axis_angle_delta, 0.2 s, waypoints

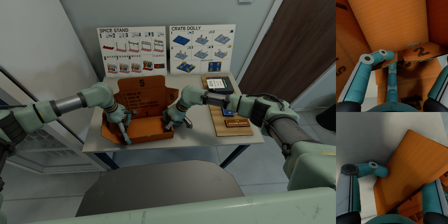R 495 -49 13, -2 42 -91, -7 91 42, 10, tips 0 -17 126, 7 9 127, -6 9 126. L 495 169 49, 2 -14 -99, -96 -28 2, 68, tips 0 112 126, 8 2 142, -5 -2 141. Base. Head -6 54. Camera 90 -7 684, 59 -6 -81, -10 -99 0

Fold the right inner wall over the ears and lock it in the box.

right position: -0.2 0.1 -2.0; rotation: 0.98 0.20 0.08 3.4; gripper: 0.0; thumb: 0.0 1.4 -0.4; index: -1.0 -1.0 -1.0; middle: 0.9 -1.0 -1.0
left position: 0.0 0.1 -0.5; rotation: 0.01 0.74 -0.67 0.3; gripper: 6.8; thumb: 0.0 -0.1 0.0; index: -1.5 0.0 -0.8; middle: 1.2 0.5 -0.8
base: 0.0 0.0 0.0
